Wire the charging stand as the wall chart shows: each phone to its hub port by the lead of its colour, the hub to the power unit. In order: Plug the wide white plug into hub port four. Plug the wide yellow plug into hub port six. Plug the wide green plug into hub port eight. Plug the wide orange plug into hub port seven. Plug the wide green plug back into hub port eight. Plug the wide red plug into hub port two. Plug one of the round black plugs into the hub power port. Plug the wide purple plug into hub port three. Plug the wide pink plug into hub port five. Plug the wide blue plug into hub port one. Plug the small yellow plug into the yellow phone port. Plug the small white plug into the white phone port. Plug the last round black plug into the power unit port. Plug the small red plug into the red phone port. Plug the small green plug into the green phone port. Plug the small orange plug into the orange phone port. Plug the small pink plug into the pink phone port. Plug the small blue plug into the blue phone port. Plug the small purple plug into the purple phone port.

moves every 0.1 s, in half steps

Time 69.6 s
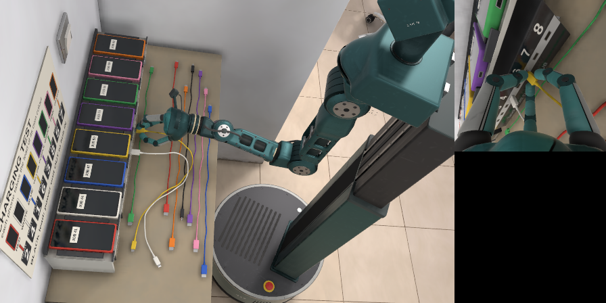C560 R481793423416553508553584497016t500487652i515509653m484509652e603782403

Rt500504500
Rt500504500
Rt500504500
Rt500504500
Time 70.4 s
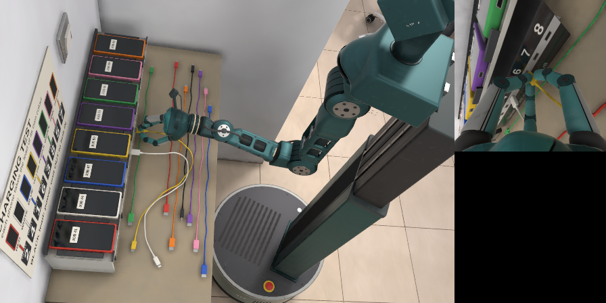C560 R481793423416553508553585497007t500497650i513508652m486508652e603782403

Rt500516489i475486483m525486483
Rt500513491
R500500500t500511493i476486483m525486483
Rm525486482
R497498501m525486482
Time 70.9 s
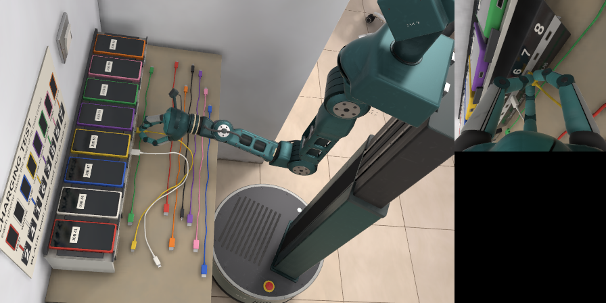C560 R481793423416553508553585497005t500499649i513507651m486508651e603782403

R493498500m525486482
R490498501
R488498500t500510494i475487483
R486500500t500509494i475487482m526487482
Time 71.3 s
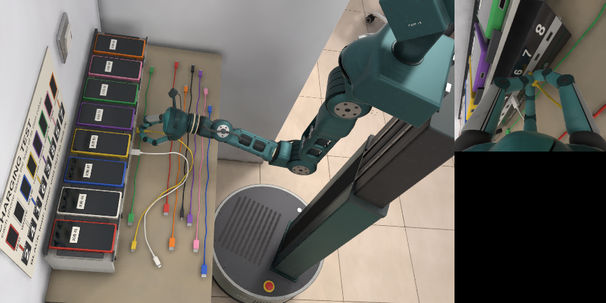C560 R480793423416554508554584497004t500500648i513507651m486508651e602782403

R483500501i474487482m526487482
R483500501t500508495i474487482m526487482
R483500501i474487482m525487483
R480500501t500507496i474488482m525488483
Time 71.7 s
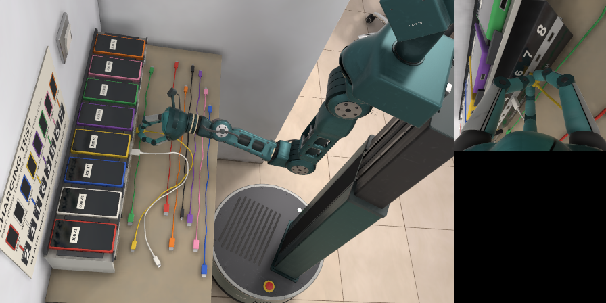C560 R479792423416554507554584497004t500501647i512507651m486508651e601782404

Rt500506497i474488482m525488483
Ri474488482m526488483
R487502501500500500500t500505498i474488482m526488483
R494502501i473488482m526488483
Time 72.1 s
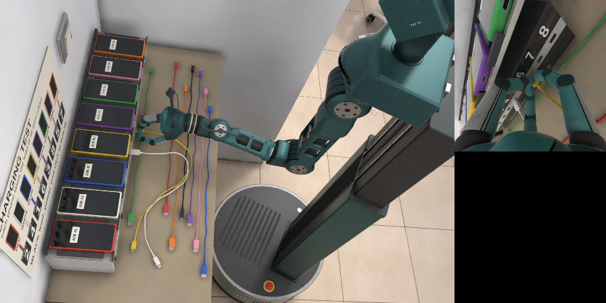C560 R478792423416554507554584497004t500501647i512507651m486508651e600782404

R497502501i473489482m526488483
R497502501t500505497i473489481m527488482
Ri473489481m527489482
Rt500504497i473489481m527489482
R497502501i473489481m527489482
Rt500503498i478491486m522491486
R499502502t500501500i491497496m509496496
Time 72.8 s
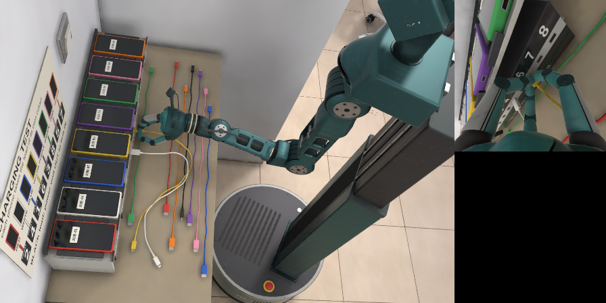C560 R479792423416554507553584497004t500501647i512507651m486508651e601782404

R500502500t500500501i501500500m500500501
R502502501t500499500m499500500
R502502501t500498500i501501500m499501500
R502502501t500497500i501501500m499501499
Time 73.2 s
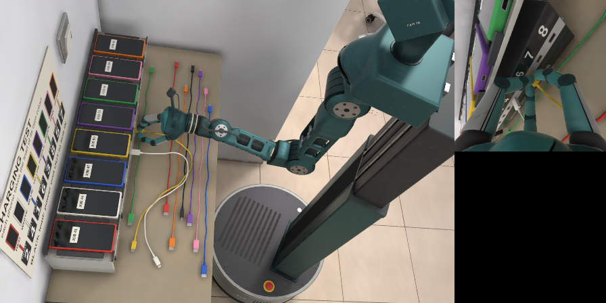C560 R479792423416554507553584497007t500499648i514508652m484509652e601782404

R503502499t500492501i504503500m496502499
R504500500t500482503i507504500m494504500
Rt500481503i505503500m494504500
R503494499t500488503i502501501m497502501
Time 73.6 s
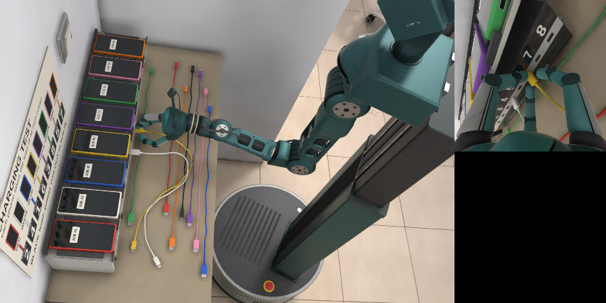C560 R480793423416554507554584497026t500483651i520511652m479512652e602782404

R504490500i499499501m501500501
R507482500m503498501
R510478499t500498501i498499500m504498500
R513476499
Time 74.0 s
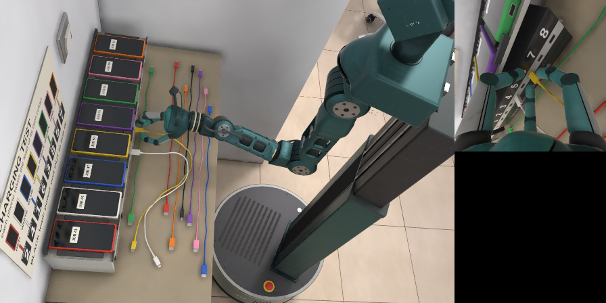C560 R481789423416554507554584497027t500479652i519511652m480512653e603782403

R514478500m502499500
R510488499t500501500
hold
R500500500
hold
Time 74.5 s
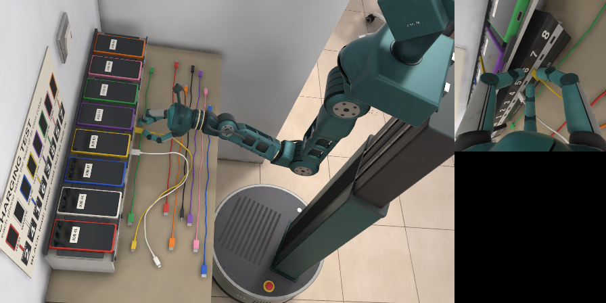C560 R483786423416554507554584497025t500480652i518510652m482511653e604782403

Rt500499500
hold
R501498498t500502500i498499500m502499500
R510498492501502506500t500504500i496498500m504497500
R521496482501506513500t500504500i496498500
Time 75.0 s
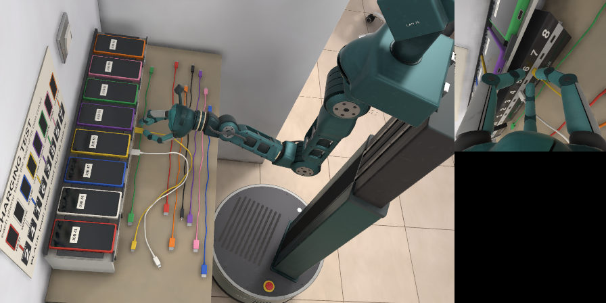C560 R485786422415551509551586496020t500482652i516509652m484509653e606782403

R529494473504510519500t500504500i496498500m505497500
R534492470505514522500t500504500i496498500m504498500
R529492466503516521500t500506498i492496496m508495496
R518492464501520517500t500501500i499499500m502499500
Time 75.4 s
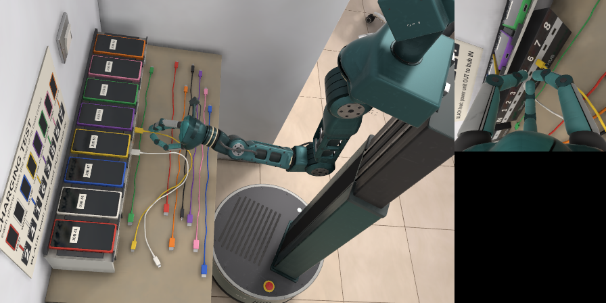C560 R491784415409537519537593494007t500487651i510506651m490506651e615781403

R508494465500522514500t500503499i495497498m505497498
R501498465500524512500t500508496i490494494m511494494
R495498463499526509500t500500501i500500501m501500500
R493498460498528503500i504502502m495503502
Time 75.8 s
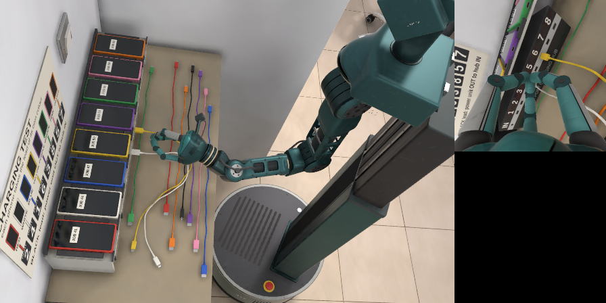C560 R491783408412531535528595488002t500490651i508505651m493504651e611782406

R489500457494532498500
R486504455490536494500
R479510451487540487500i501501501m499501501
R477518447484542480500
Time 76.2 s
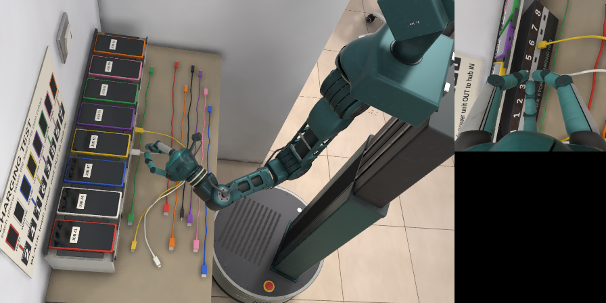C560 R488785398426539555528592473010t500487653i511506652m488507652e594782399

R476526452485538476500
R477530462486530474500
R479534481490518482500
R478540500
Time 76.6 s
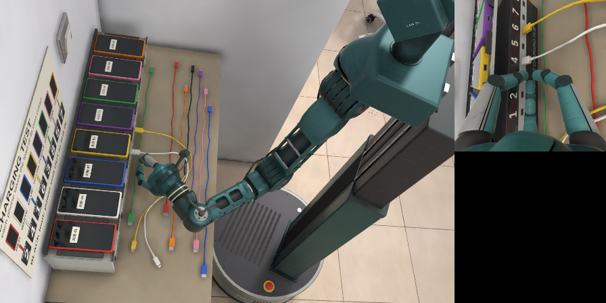C560 R484792392444553564535585460010t500487653i511507653m489507653e577777386

R481542514
R484538514
R490524508
hold
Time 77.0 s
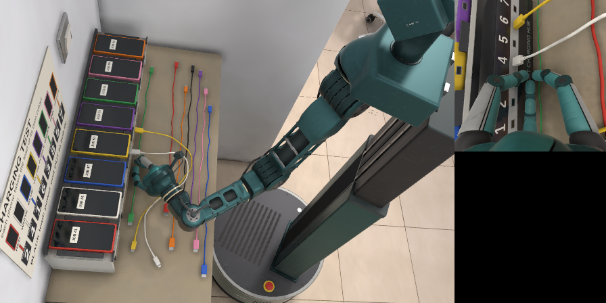C560 R481799394444553564535585460010t500487653i511507653m489507653e575776386

hold
R500500500
R499502502
R492508502498500499500
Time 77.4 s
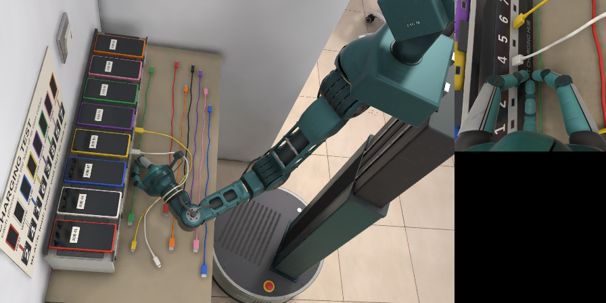C560 R481799394444553563535585460010t500487653i511507653m489507653e575776386

R487514501
R487516501
R490516501
R494514501
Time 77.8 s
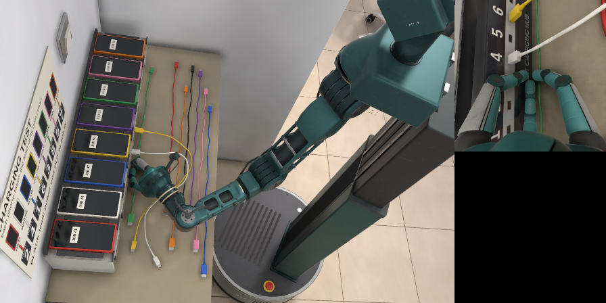C560 R478803394444554563535584459009t500487653i511507653m489506652e572775385

R497512501
R500510500
R500508500
R506506499
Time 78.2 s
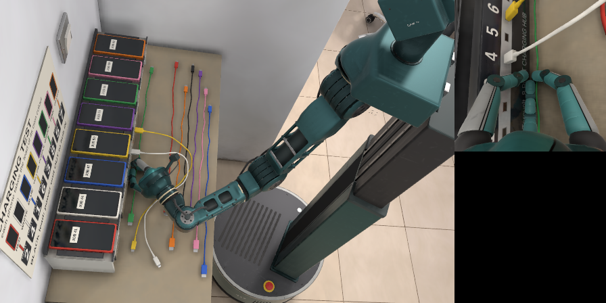C560 R478804394444554563535584459008t500487653i510506652m489506653e572774384

R510504499
R520502499i502501501
R532502499i503502501
R540502500
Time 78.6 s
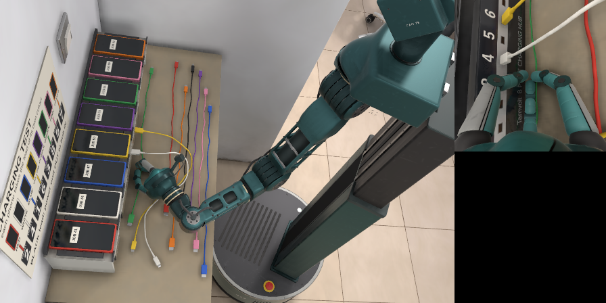C560 R483804394444554563535584459008t500487653i509505651m489506653e575776386

R545502500501500498500i504502502
R546502499i505503502
R546502499
R542502498i505503502
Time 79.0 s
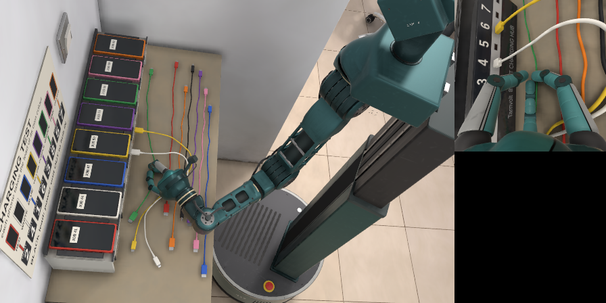C560 R492804394444554563536584460008t500487653i510506651m489506653e583779389

R536502499
R528502501i505503503
R518502502
R510502499i505503503
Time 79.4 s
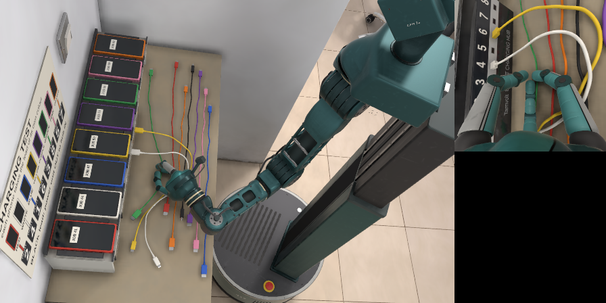C560 R497804394444554563536584460009t500487653i511506652m489506653e587780391

hold
hold
Ri505503502
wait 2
R502484501497500501500t500502499i499500500m502499499
R502464501491502503500t500505497i494497497m506496496
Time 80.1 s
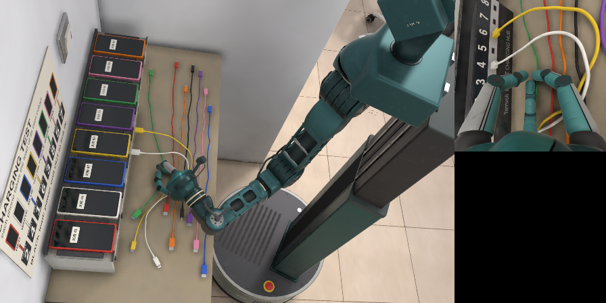C560 R498803394444554563535584459010t500487652i512507653m489506652e587780391

R503464499476506511500t500502499i497498498m502499499
R506476499462510518500t500503499i494497497m505497498
R507480497453512525500t500505498i493496496m507496496
R508480495449514527500t500508496i490494494m510494494
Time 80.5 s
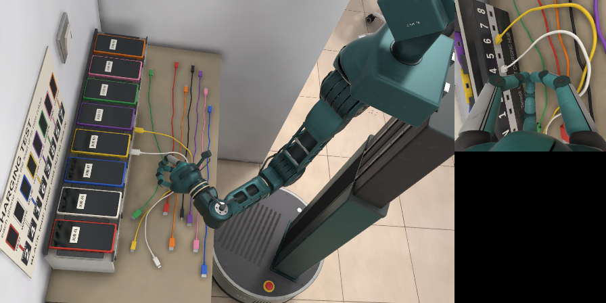C560 R498797393441562552523575437000t500491651i507504650m493504650e589781393

R509480494448514526500t500498502i503502502m497502502
R509482494448514526500t500497502i503502502
R508486495447514523500
R508486495447516523500
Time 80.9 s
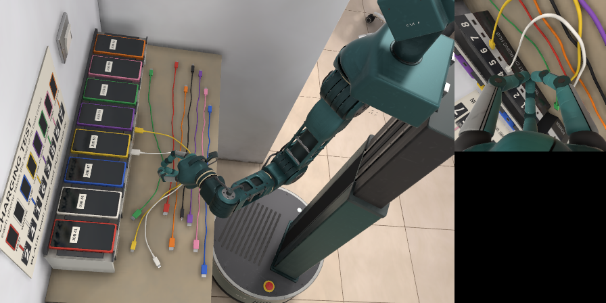C560 R500793391433566533503547412005t500489652i509505652m491505652e591781395

R509486494445516522500
R509488494447516520500
R507490493445516519500
R507490493446516518500
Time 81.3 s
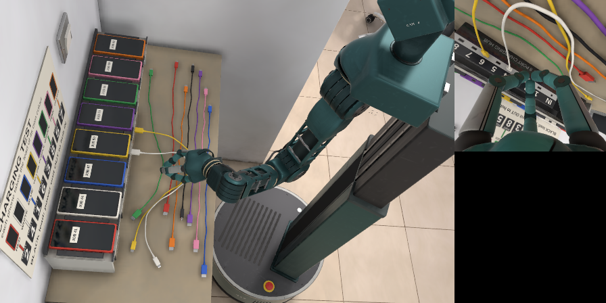C560 R501791389425565514487507401005t500489652i509505652m490506652e593782397

R507492493444518516500
R508492491445518515500
R508494491446518513500
R506496490445518512500
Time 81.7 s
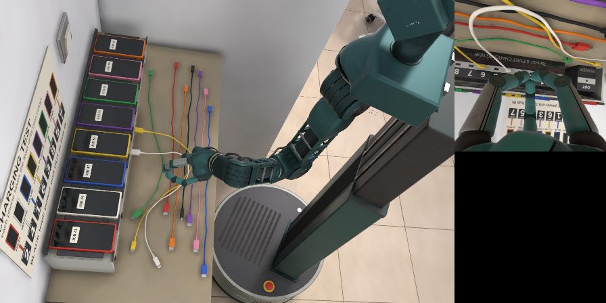C560 R503789387419558499476466409005t500489652i509505652m490506652e595782399

R505496492443520511500
R504496491444522509500
R504498491445522505500
R504498491444522502500
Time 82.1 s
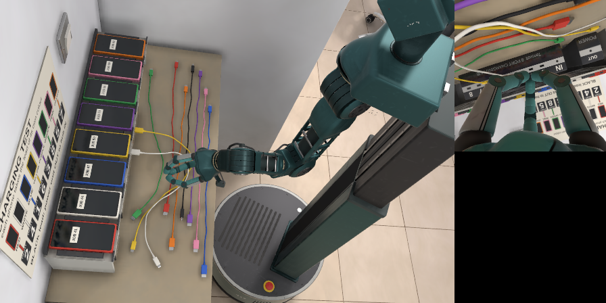C560 R504788384414550490467431436005t500489652i509505652m490506652e598782402

R504498491444524502500
R503498488445524500500
R505500489446524499500
R504498491446524496500
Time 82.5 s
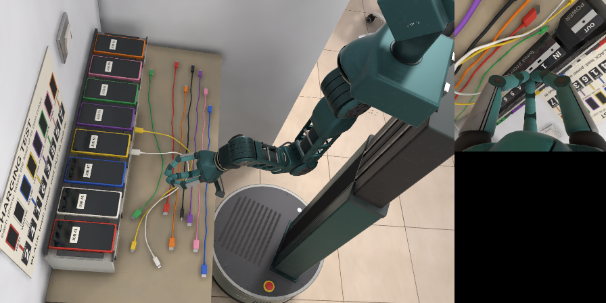C560 R505788382412545486459412475006t500489652i509505652m490506652e600782403

R501500491445524493500
R498500489445524493500
R498502489446526491500
R500500488447526490500
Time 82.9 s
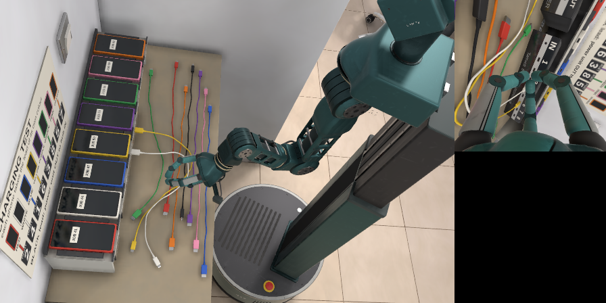C560 R504787380411544485454414520006t500489652i509505652m490506652e602782403

R499502490447524487500
R497502491448524485500
R495502490449524484500
R495502490447524483500
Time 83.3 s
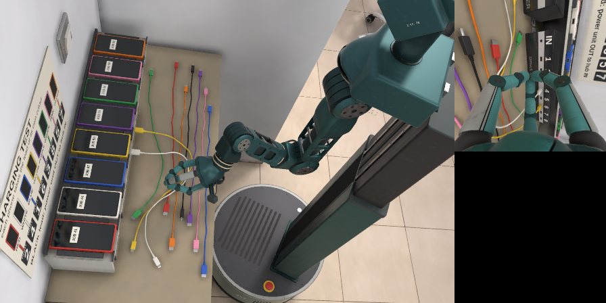C560 R504788377414548484453435559006t500489652i509505652m490506652e602782403

R494502491448524481500
R494504491449522479500
R493504493449522479500
R493502493449522479500
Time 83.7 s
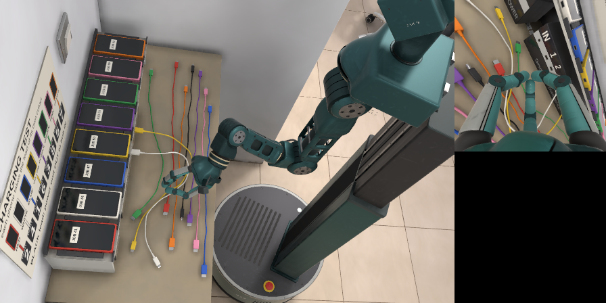C560 R503789375418554479458470586006t500489652i509505652m490506652e601782403

R490504494449522476500
R488506492450522475500
R487506494450520475500
R486506496450520475500
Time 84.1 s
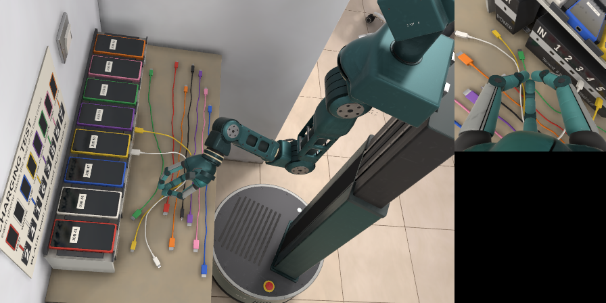C560 R501790374425559471472511595006t500489652i509505652m490506652e600782404

R486506496451520473500
R484510495452518471500
R484510495452518471500
R482510498452518471500
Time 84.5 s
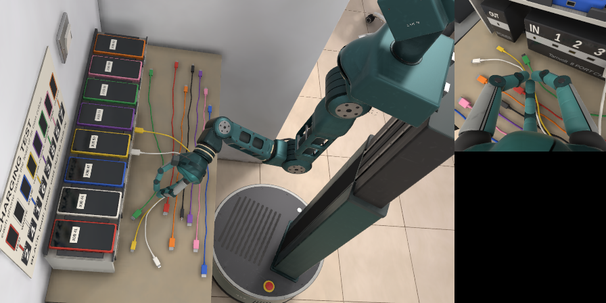C560 R498792372433562458491549587006t500489652i509505652m490506652e598782404

R482512498451518469500
R485512497455516471500
R491508499471510482500
hold
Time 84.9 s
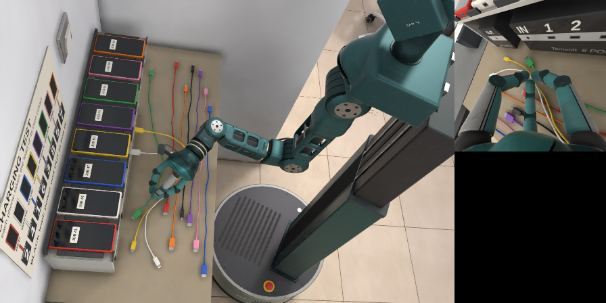C560 R495794372440560446512573568006t500489652i509505652m490506652e596782404

R500500500500502500500
hold
hold
R493508500482506488500
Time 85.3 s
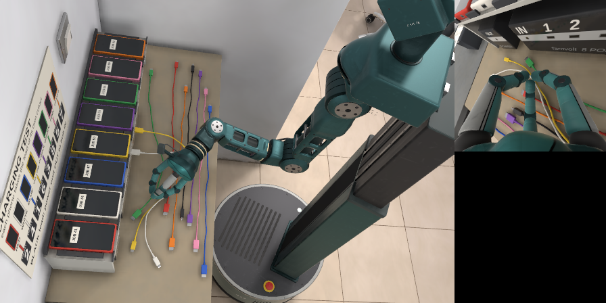C560 R495794372440560447513573568006t500489652i509505652m490506652e596782404

R485514497462512473500
R483514501459514471500
R484514499466514476500
R485522490480508487500
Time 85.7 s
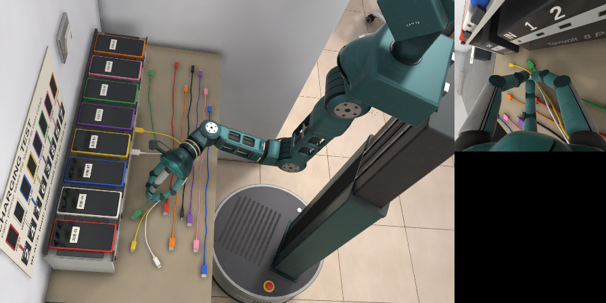C560 R492797371446555437533583544006t500489652i509505652m490506652e594782405

R484526480493502496500
R489520484
hold
hold
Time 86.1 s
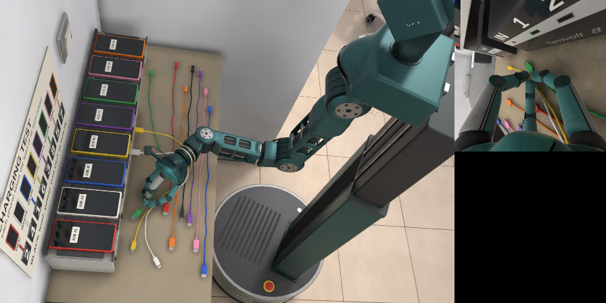C560 R489801368446554436535584542006t500489652i509505652m490506652e592782405

hold
hold
R489508491t500497500i503502500m497502500
R480518483500502500500t500491500i508504500m492504500
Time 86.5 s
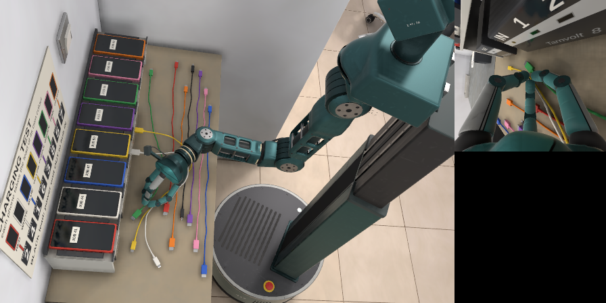C560 R489801368446554436535584542007t500488652i510506652m490506652e592782405

R482518484t500489500i509505500m491505500
R491512492499500502500
R496506495499500502500m494503501
R496502495m494504502
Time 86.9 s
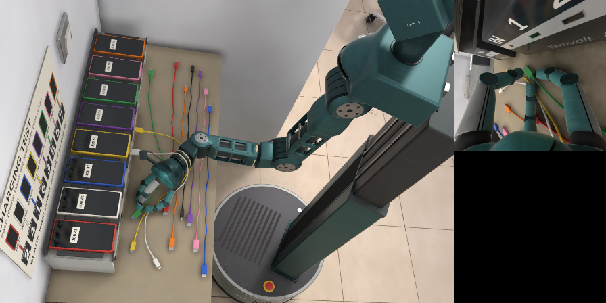C560 R486803365445553435534585541023t500478652i518510652m485508651e589781404

R494502491i502501501m493504503
R491500487m493504503
R489500484m493504502
R490502482m493504502
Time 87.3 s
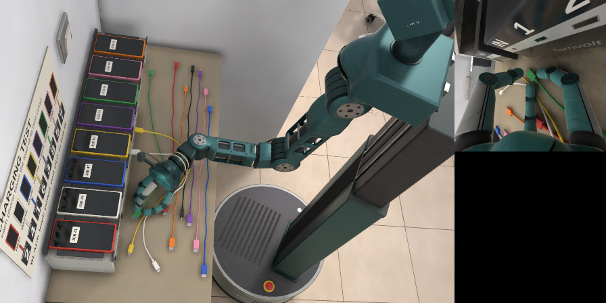C560 R484803363445553436535585541027t500478652i519511653m482510652e588781404

R491504485
R491506487
R495512492
R498516496m495503503
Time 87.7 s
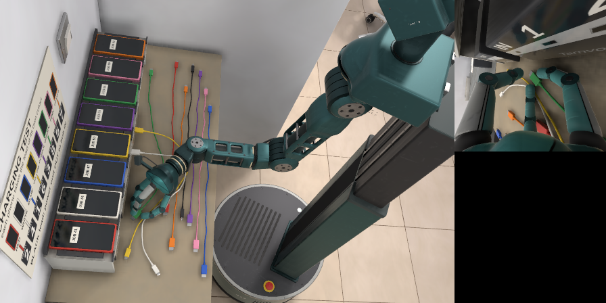C560 R483803361445553435534585540028t500478652i519511653m481511651e586781404

hold
hold
Rm493504503
hold
Rt500503500i497498500m498501502
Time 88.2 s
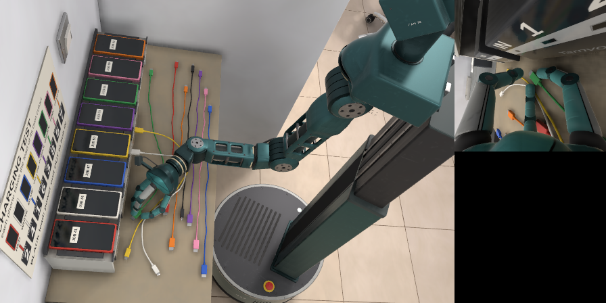C560 R483803361445553435534585540027t500478652i519511653m482510652e586781404

Rt500505500i495497500m505497501
R496516500t500505500
R496516500t500505500i495497500
Rt500505500i500500499m498501501
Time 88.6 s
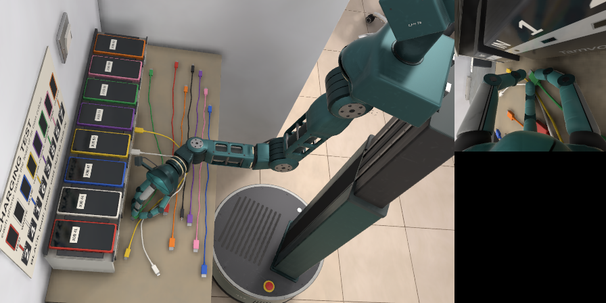C560 R483804360445553435534585540016t500484652i515509653m487508652e586781404

R497516501t500501500i498499499m501500500
Rt500504498i492495496m506496497
R497518501t500508495i486492493m512493494
Rt500513493i480489489m518490490
